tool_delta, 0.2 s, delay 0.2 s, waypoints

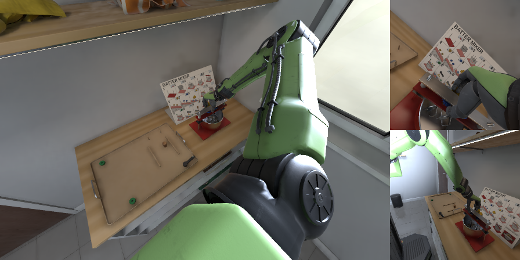R 89 558 599, 8 99 7, -61 -1 80, 42, tips 15 18 124, 23 75 125, 6 75 125, -10 40 64. Base. Head -41 53. Camera 739, 0 80 61, 100 0 0

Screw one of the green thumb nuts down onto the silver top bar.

R498501484498500483501t500499500i500500500m500500500r500500501 B500500499 E500500
